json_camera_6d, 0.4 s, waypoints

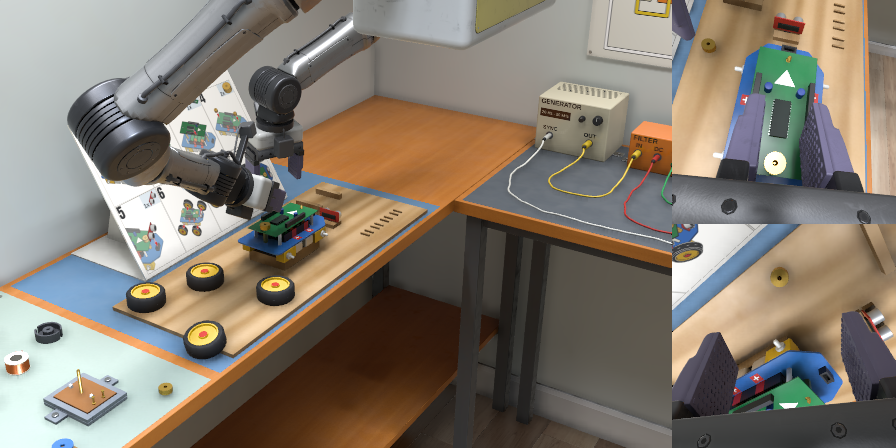R -118 -95 1795, -4 85 52, 87 -23 44, 76. L -118 -46 1654, 46 16 87, 84 22 -49, 28. Base. Camera 1672, -1 -90 -44
{"right": {"position": [-0.118, -0.095, 1.795], "rotation": [-0.498, -0.468, 0.730, 0.866, -0.229, 0.444], "gripper": 0.076}, "left": {"position": [-0.118, -0.046, 1.654], "rotation": [0.276, -0.961, 0.034, 0.843, 0.225, -0.488], "gripper": 0.028}, "base": [0.000, 0.000, 0.000]}

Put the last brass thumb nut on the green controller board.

{"right": {"position": [-0.130, -0.060, 1.831], "rotation": [-0.285, -0.425, 0.859, 0.958, -0.140, 0.249], "gripper": 0.076}, "left": {"position": [-0.117, -0.037, 1.656], "rotation": [0.307, -0.950, 0.057, 0.828, 0.236, -0.509], "gripper": 0.028}, "base": [0.000, 0.000, 0.001]}
